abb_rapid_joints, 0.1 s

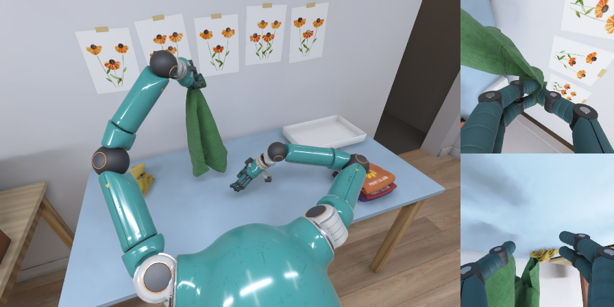R joints 86 80 -35 133 88 -62 -68, 471 -95 130, 35 57 -74, -82 57 5, 59, tips 0 -39 146, 12 38 146, -12 38 147. L joints 152 49 -55 70 -100 79 46, 619 -7 542, 76 -45 -46, 52 -1 86, 0, tips 0 6 143, 12 -6 144, -12 -6 145. Torso joints 324. Base. Camera -246 116 843, 77 -20 -60, -30 -95 -6
T_ROB_R: MoveAbsJ [86.2,80.2,-35.2,133.3,87.7,-62.4,-68.1], vmax, fine, tool0;
T_ROB_R: g_MoveTo 59.1;
T_ROB_R: Set_thumb [0.0,-38.6,145.6];
T_ROB_R: Set_index [11.5,37.5,146.4];
T_ROB_R: Set_middle [-11.5,37.8,146.7];
T_ROB_L: MoveAbsJ [152.1,48.7,-55.2,70.3,-100.2,79.2,45.5], vmax, fine, tool0;
T_ROB_L: g_MoveTo 0.0;
T_ROB_L: Set_thumb [0.0,5.8,142.8];
T_ROB_L: Set_index [11.5,-5.8,143.9];
T_ROB_L: Set_middle [-11.5,-6.2,144.7];
Set_torso [323.9];
Set_base [0.0,0.0,0.0];

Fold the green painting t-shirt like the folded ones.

T_ROB_R: MoveAbsJ [95.1,83.0,-44.9,132.1,86.8,-59.8,-65.1], vmax, fine, tool0;
T_ROB_R: g_MoveTo 59.7;
T_ROB_R: Set_thumb [0.0,-39.1,145.6];
T_ROB_R: Set_index [11.5,37.9,146.4];
T_ROB_R: Set_middle [-11.5,38.1,146.7];
T_ROB_L: MoveAbsJ [153.4,48.2,-55.1,68.8,-100.1,79.7,44.7], vmax, fine, tool0;
T_ROB_L: Set_thumb [0.0,-19.7,125.1];
T_ROB_L: Set_index [11.5,12.6,134.2];
T_ROB_L: Set_middle [-11.5,14.7,133.4];
Set_torso [317.0];
Set_base [0.1,0.1,0.0];
